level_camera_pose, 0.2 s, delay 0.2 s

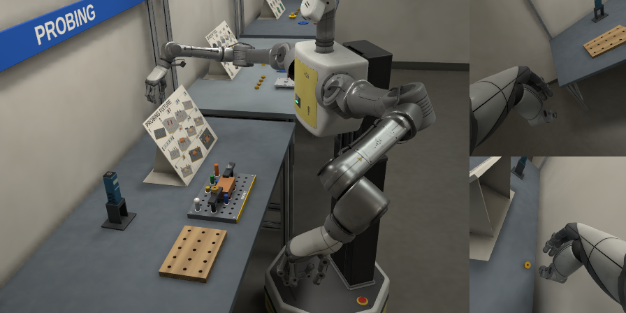R -407 819 2077, -10 99 7, -62 -1 -78, 32, tips 15 28 133, 25 76 135, 7 76 134, -11 44 70. L 113 736 769, 0 100 0, 100 0 -2, 33, tips 15 -26 134, 25 -75 136, 7 -75 135, -11 -44 71. Base. Camera 1000, -3 48 87, 100 5 0
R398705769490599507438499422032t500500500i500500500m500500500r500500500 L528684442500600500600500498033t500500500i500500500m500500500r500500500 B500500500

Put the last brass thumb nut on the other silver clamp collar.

R392728767487599508448500414038t499495501i500502500m500501501r500499501
